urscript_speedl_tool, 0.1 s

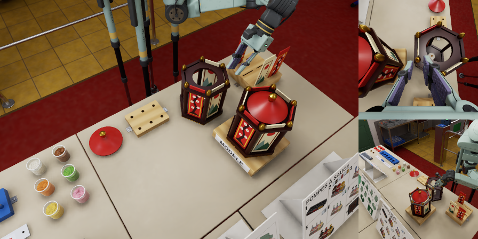R 219 634 646, -44 85 -29, -57 -2 82, 24. Base. Camera 902, 1 84 55, 100 -2 0

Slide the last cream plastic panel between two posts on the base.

speedl(in_tool([-0.202, 0.006, -0.115, 0.00, 0.00, 0.00]), a=5)
rq_move(204)
set_base([0.000, 0.000, 0.00])
